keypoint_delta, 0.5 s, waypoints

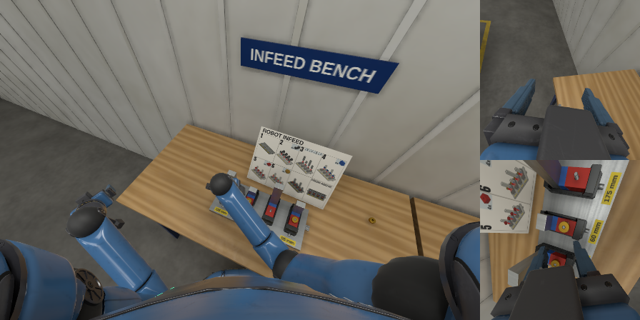R -2 710 345, 27 92 27, -1 28 -96, 52. L -517 586 274, -56 60 57, 68 -5 73, 94. Base. Camera 851, 0 80 61, 100 0 0

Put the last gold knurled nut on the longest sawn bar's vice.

R649509412520498491509497491 L500500500 B500500500
